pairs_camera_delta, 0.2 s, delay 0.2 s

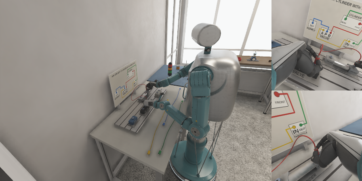R 108 -14 1333, -74 62 24, -17 -52 84, 3, tips 18 34 107, 18 58 108, 6 45 63. L 100 98 1141, -6 -2 100, 100 -5 6, 2, tips 19 -34 106, 19 -58 107, 7 -45 62. Base. Camera 1589, -9 -87 -49

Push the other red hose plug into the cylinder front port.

R: position x=+3 y=+13 z=+7 rotation rx=+3.0 ry=-0.4 rz=+0.1 grip=-3 thumb thumb_x=+1 thumb_y=+14 thumb_z=-8 index index_x=+2 index_y=-13 index_z=-8 middle middle_x=+0 middle_y=-1 middle_z=+1 | L: position x=+2 y=+13 z=+6 rotation rx=-0.4 ry=-2.0 rz=+3.6 grip=-2 thumb thumb_x=+1 thumb_y=-16 thumb_z=-9 index index_x=+2 index_y=+13 index_z=-7 middle middle_x=+0 middle_y=+1 middle_z=+1
